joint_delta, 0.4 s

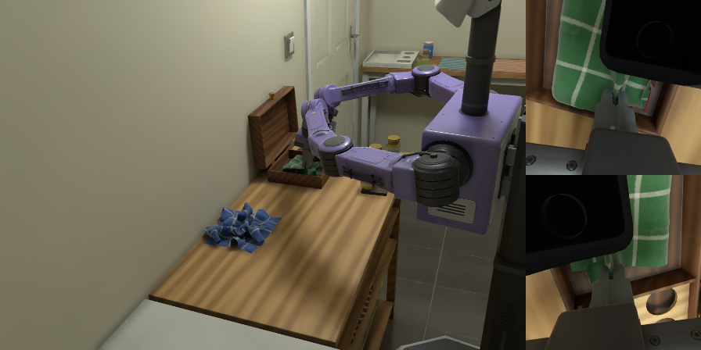R joints 94 47 80 86 -66 -85 -36, 610 -239 874, 20 8 -98, 96 16 21, 3. L joints 82 -13 98 46 -81 -95 5, 594 -138 873, 23 -12 -97, -97 -16 -21, 4. Torso joints 688. Base. Camera -166 1277 1642, 50 -74 -45, -85 -53 -7

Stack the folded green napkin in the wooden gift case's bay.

R502505499506503497501540 L500506498514502496510540 B500500500
